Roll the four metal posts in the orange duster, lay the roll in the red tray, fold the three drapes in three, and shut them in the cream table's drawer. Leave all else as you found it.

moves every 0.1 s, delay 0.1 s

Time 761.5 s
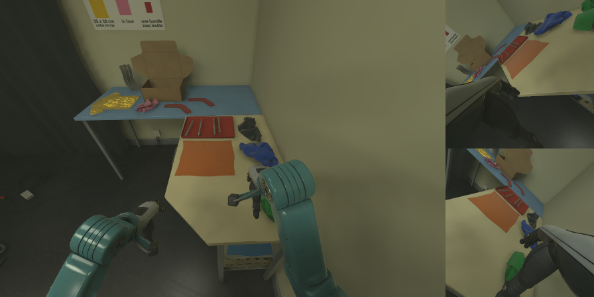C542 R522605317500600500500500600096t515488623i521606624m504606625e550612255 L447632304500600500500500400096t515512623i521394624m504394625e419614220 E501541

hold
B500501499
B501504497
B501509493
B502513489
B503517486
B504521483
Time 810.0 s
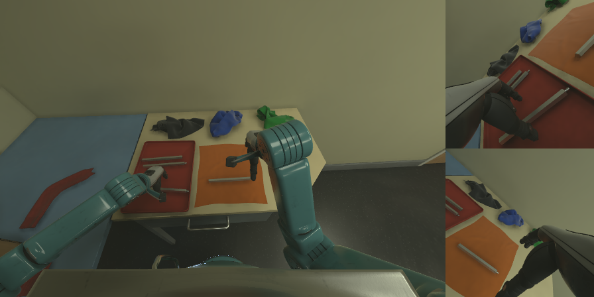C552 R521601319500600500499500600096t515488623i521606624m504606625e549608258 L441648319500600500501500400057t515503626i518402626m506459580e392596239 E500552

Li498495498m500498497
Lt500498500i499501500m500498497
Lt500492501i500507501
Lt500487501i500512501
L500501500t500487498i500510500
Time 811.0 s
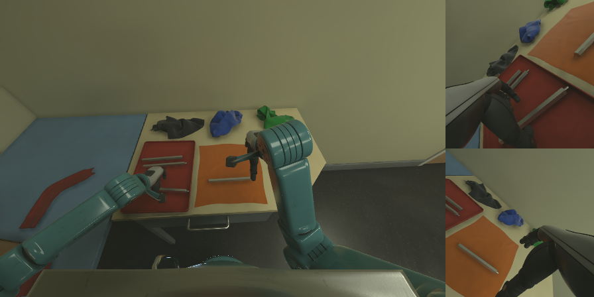C552 R521601319500600500499500600096t515488623i521606624m504606625e549608258 L440648319500600500499500400032t516485610i516419615m506457574e391595239 E500552

L499502499500501500500t501492498i501510496
L499502499500502500500i501510499
L499502499t500500499i500505500
L499502499500501500500t500501500i500503500
hold
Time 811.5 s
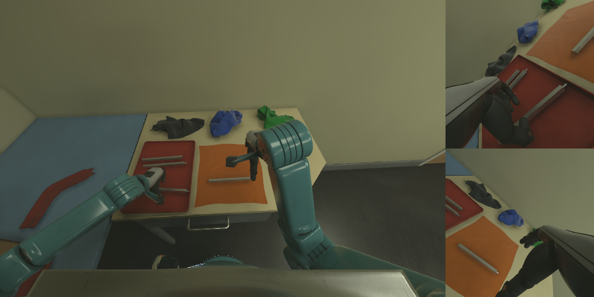C552 R521601319500600500499500600096t515488623i521606624m504606625e549608258 L440649318500600500497500400018t517476606i517431608m506457574e391595239 E500552

L499502499500501500500t500497500
Lt500499499i500502499
L500502500500501500500t501500500i500501500
L500501500t501500500
Lt500498500i500503499m500500499
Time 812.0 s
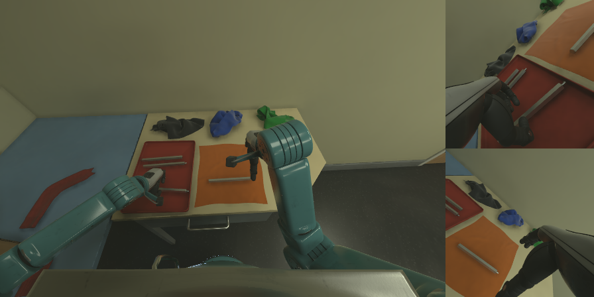C552 R521601319500600500499500600096t515488623i521606624m504606625e549608258 L440650318500600500495500400016t517476606i517433608m506457574e390594238 E500552

Lt500498500i500500499m500499500
Lt500499500i500499500m500499500
Lt500499500m500500501
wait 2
L500501500
L500503500500501500500
L500505500
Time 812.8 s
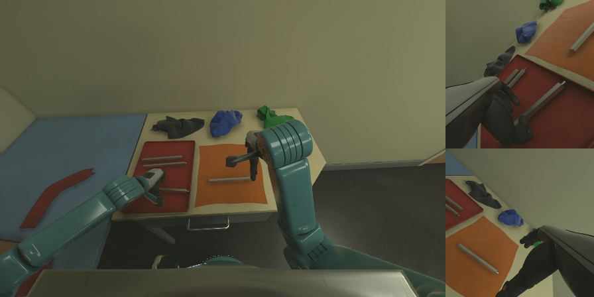C552 R521601319500600500499500600096t515488623i521606624m504606625e549608258 L440651318500600500494500400014t517473606i517432608m506457575e390594238 E500552

L500505500
L500506499
L500506499
L500506500
L500506501
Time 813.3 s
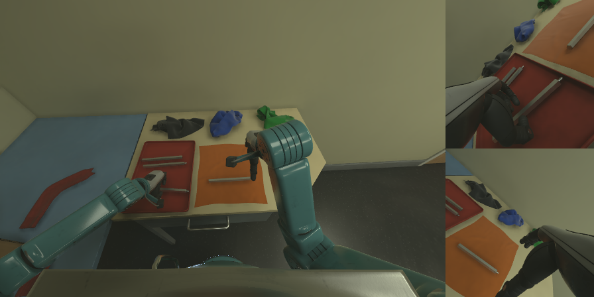C552 R521601319500600500499500600096t515488623i521606624m504606625e549608258 L440654318500600500494500400014t517473606i517432608m506457575e391595238 E500552

L500506500
L500505500
L500505500
L500504500
L500503500
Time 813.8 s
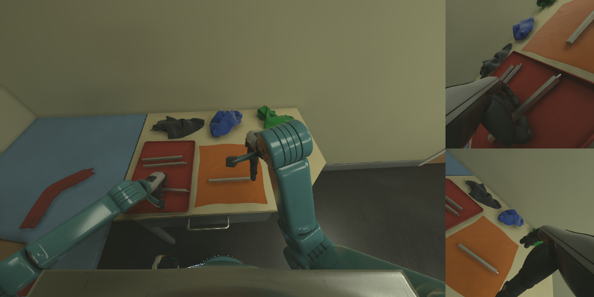C552 R521601319500600500499500600096t515488623i521606624m504606625e549608258 L440657318500600500494500400014t517473606i517432608m506457575e392596237 E500552

L500502500
L500502500
L500502500
L500502500
L500502500
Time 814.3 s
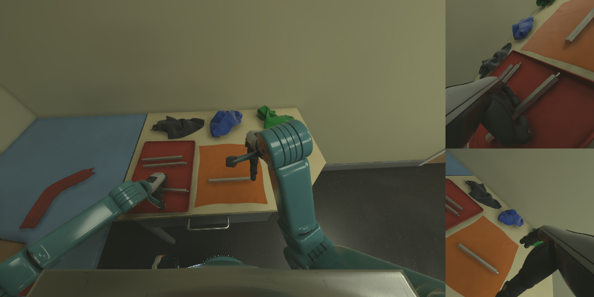C552 R521601319500600500499500600096t515488623i521606624m504606625e549608258 L440658318500600500494500400014t517473606i517432607m506457575e392596237 E500552

L500503500
L500500500i500500501
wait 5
Lt500497500i500503500
Lt500495500i500505500
hold
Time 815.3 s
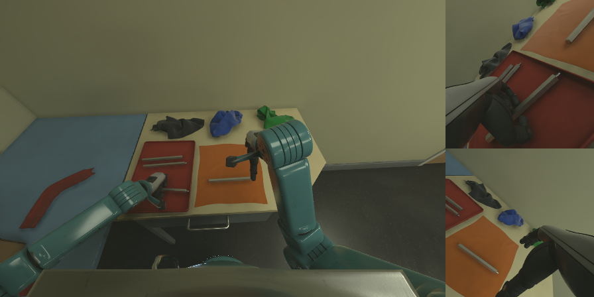C552 R521601319500600500499500600096t515488623i521606624m504606625e549608258 L440658318500600500494500400011t517471606i517435608m506457575e392596237 E500552

Li501505500
Li501505500
Lt500499500
Lt501498500i499500500
L500501499t501500499i500501499m500500499
Lt500498499i500503499m500500497
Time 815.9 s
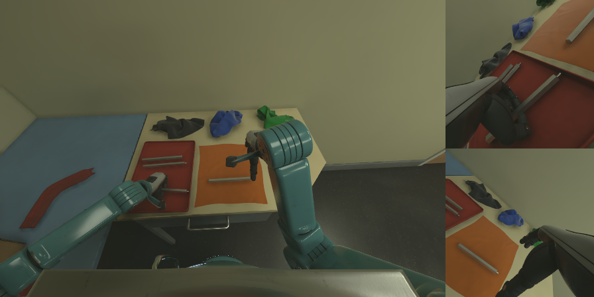C552 R521601319500600500499500600096t515488623i521606624m504606625e549608258 L440658318500600500494500400005t518468606i518439607m506457574e392596237 E500552

Lt500497498i501506498
Li501505498m500500497
Lt500495498i501506498m500500497
Lm500500497
L500501500m500500497
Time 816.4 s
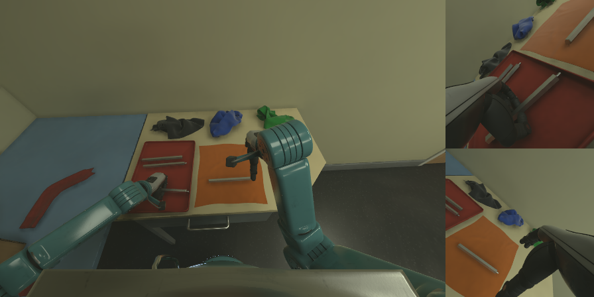C552 R521601319500600500499500600096t515488623i521606624m504606625e549608258 L440658318500600500494500400003t518467606i518441607m506457570e392596237 E500552

Lm500500497
hold
Lm500500497
hold
Lm500500497
L500500500
L500499500
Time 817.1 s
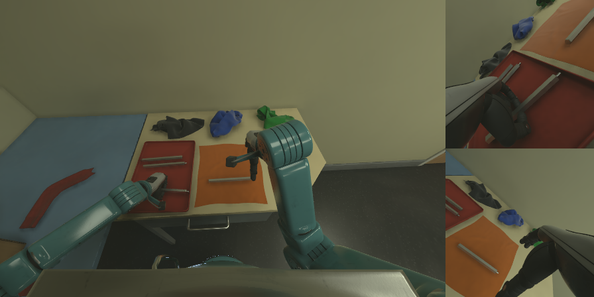C552 R521601319500600500499500600096t515488623i521606624m504606625e549608258 L440658318500600500494500400003t518467606i518441607m506456564e392596237 E500552

L500498501m500499499
L500495501
L500492501
L501491501t500495498i501506498
L501491501
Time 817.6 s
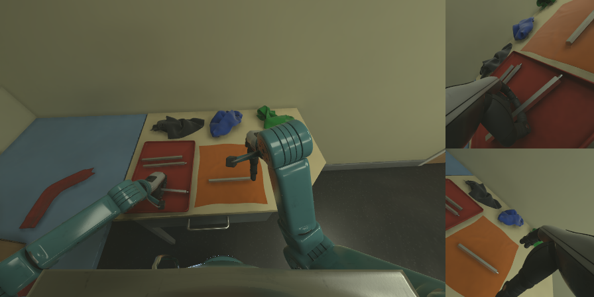C552 R521601319500600500499500600096t515488623i521606624m504606625e549608258 L440655318500600500494500400003t517467606i518442607m506456563e392596238 E500552

L500491501
L500490501
L500491500
L500492500
L501493500
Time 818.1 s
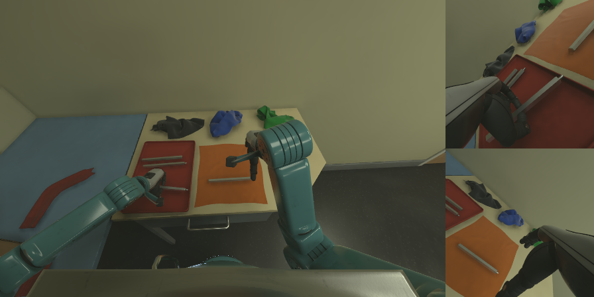C552 R521601319500600500499500600096t515488623i521606624m504606625e549608258 L440650318500600500494500400003t517467606i518442608m506456563e390595238 E500552

L500495500
L500498500
hold
hold
L503499501
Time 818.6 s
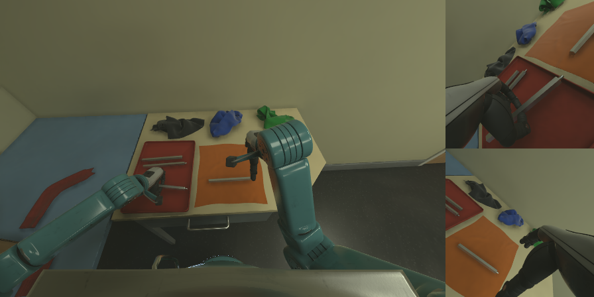C552 R521601319500600500499500600096t515488623i521606624m504606625e549608258 L440649318500600500494500400003t517467606i518442608m506456563e390594239 E500552

L506499502
L511498503498499500500
L515498505497499500500
L521497507496498500500
L525497508495497500500
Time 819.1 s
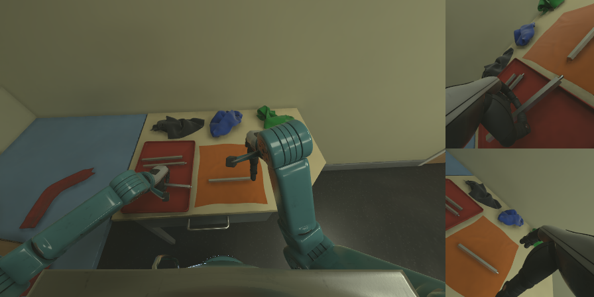C552 R521601319500600500499500600096t515488623i521606624m504606625e549608258 L448648321500600495497495400003t517467606i518442608m506456563e396598243 E500552

L528497508495498500500
L529497508494498501500
L530498507494498501500
L530499507494499500500
L530500507494499500500
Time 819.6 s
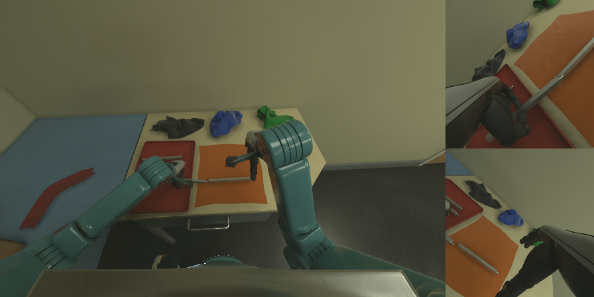C552 R521601319500600500499500600096t515488623i521606624m504606625e549608258 L462647324500599485500485401003t517467606i518442608m506456563e411604255 E500552

L529501507494499500500
L529501506494499500500
L530501506493499500500e527498520
L530501507493499500500
L529501507494499500500
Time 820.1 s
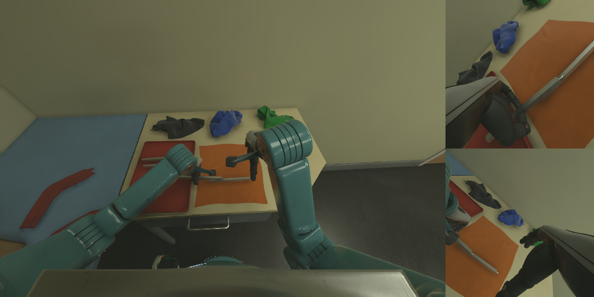C552 R521602319500600500499500600096t515488623i521606624m504606625e549608258 L479648328500596472502472404003t517467606i518442608m506456563e426604265 E500552

L530501507494499499500
L530501507494499499500
L530501507494499500500
L529501506494499500500
L529501506494499500500
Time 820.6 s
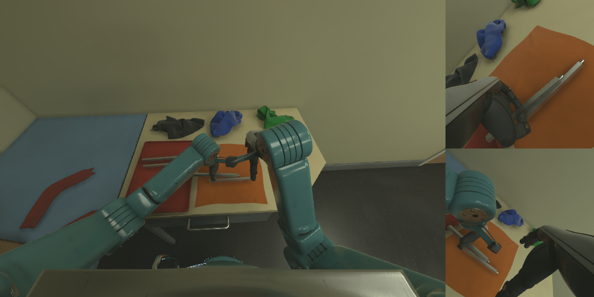C552 R521602319500600500499500600096t515488623i521606624m504606625e549608258 L494649330501592462503462408003t517467606i518442608m506456563e442600274 E500552

L527501506494499500500e525485517
L524501505495499499500e517484518
L519501505497499499500e512485515
L512500503498499500500e509488510
L507500502499500500500e505492507
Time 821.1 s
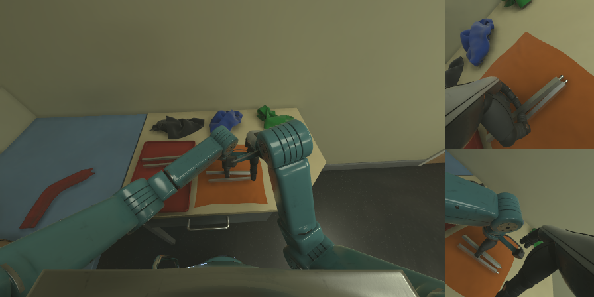C552 R521601319500600500499500600096t515488623i521606624m504606625e549608258 L505649333502589454505454411003t517467606i518442608m506456563e452592282 E500552

L504500501
hold
hold
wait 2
L500501501499499500500
L499503501e499497503
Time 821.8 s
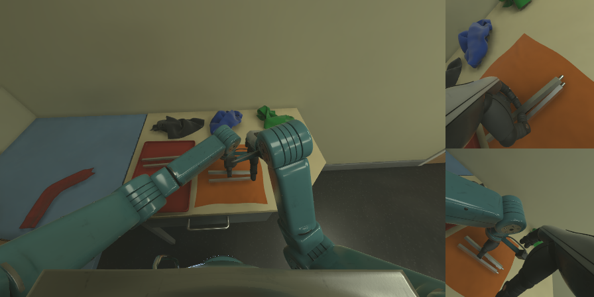C552 R521601319500600500499500600096t515488623i521606624m504606625e549608258 L506649333502588453505453412003t517467606i518442608m506456563e453591283 E500552

L500504501500498499500e497497503
L499505501e498498502
L499506501500498500500e500498502
L499506501500498500500e500499503
L500506501500497500500e500498502
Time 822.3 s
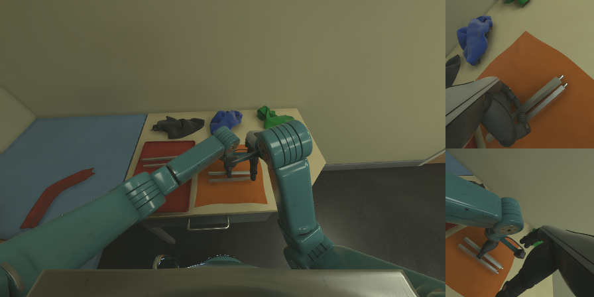C552 R521602319500600500499500600096t515488623i521606624m504606625e549608258 L506652334504588453507453412003t517467606i518442608m506456563e452590284 E500552

L500505501e500498502
L500503501500499500500e500497503
L500503501e499498503
L500503500e499498503
L500503500e499498503
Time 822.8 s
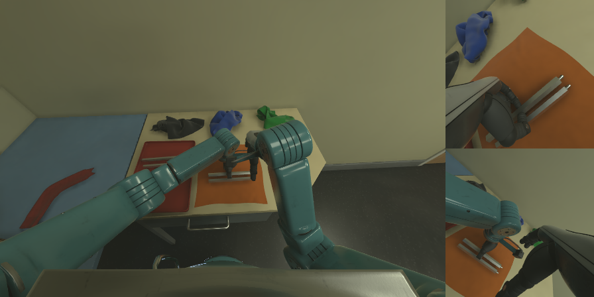C552 R521601319500600500499500600096t515488623i521606624m504606625e549608258 L506654334505588453509453412003t517467606i518442608m506456563e452589285 E500552

L500502500e499497503
L499502500e499497503
L499503500e499497503
L500503500e499497503
L500503500e500498503
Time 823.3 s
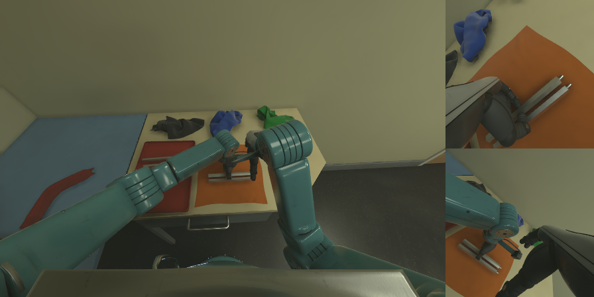C552 R521602319500600500499500600096t515488623i521606624m504606625e549608258 L506656334505588453509453412003t517467606i518442608m506456563e451587287 E500552

L500500500e501501499
hold
hold
Lt501494497i501506497m500499500
hold
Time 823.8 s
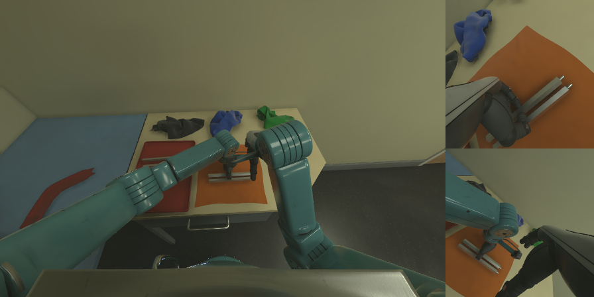C552 R521602319500600500499500600096t515488623i521606624m504606625e549608258 L506656334505588453509453412003t517467607i518442608m506456563e451587287 E500552

hold
Lt501495497i501505497
Lt500499499i500499499m500501504
Lt500505501i499492500m500502507
L500499500t500506499i499490500m500501507
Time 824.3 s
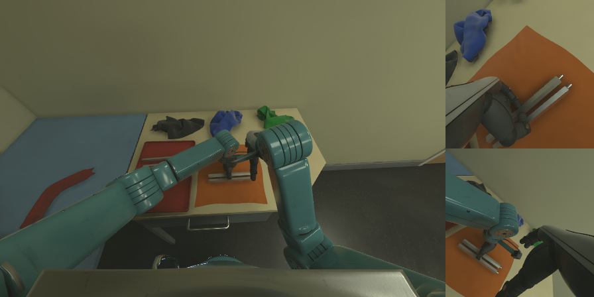C552 R521602319500600500499500600096t515488623i521606624m504606625e549608258 L506656334505588453509453412003t518467607i518441608m506455565e451587287 E500552

Lt500508500i499490500
Li499491501m500500502
Li499493500m500500504
Li499494501
Lt499500500i499495501m500500503e499497503
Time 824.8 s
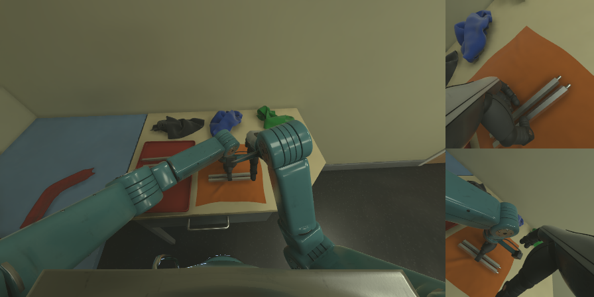C552 R521602319500600500499500600096t515488623i521606624m504606625e549608258 L506655334505588454509453412017t518475607i517431607m506456573e451587287 E500552

L499501500
L499500500e498496504
Le498496504
L499500500
L499499500i500499501e498496504
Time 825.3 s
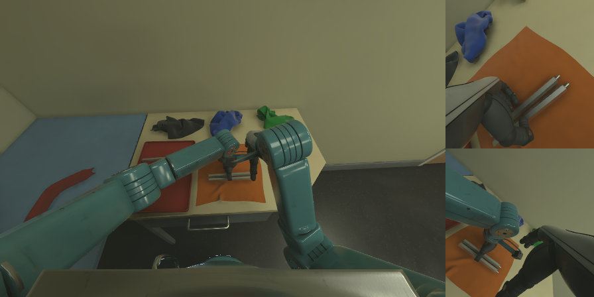C552 R521602319500600500499500600096t515488623i521606624m504606625e549608258 L506655334505588454509453412018t517475607i517429607m506456574e450586288 E500552

Li500500501e498495504
Li500501501
Li500502500
R500500500 Li500502500
Li500502500
hold
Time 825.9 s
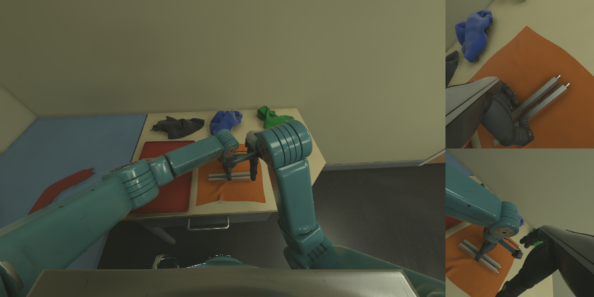C552 R521602319500600500499500600096t515488623i521606624m504606625e550608258 L505655334505588453509453412016t517475607i517431608m506456574e449585289 E500552

L500499500t500506500i500495499
R501500500 L500497500t499510502i499490501
R502500500e505500502 L499494500501500500500
R503501500e506501502 L498490500502500500500t499506501i499494501
R504501500e506501501 L496486501502500500500
R506501500e507501500 L493483502503501501500
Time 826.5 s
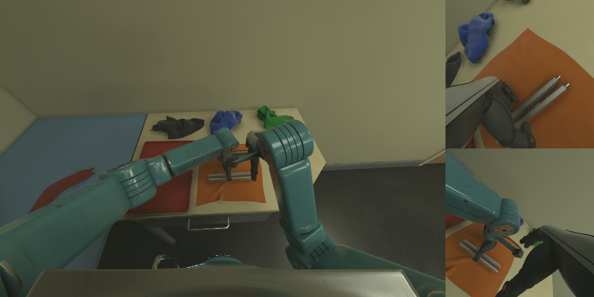C552 R522602319500600500499500600096t515488623i521606624m504606625e551608259 L505651334505589455509455411031t516485608i516421609m506456574e446584290 E500552

R508501499e510501500 L490482503504501501500
R509503499e513502499 L485485504505500501500
R511505499e515502497 L479488506505500500500
R513507499 L474492507505500500500
R515508498e516504492 L469495508505500501500
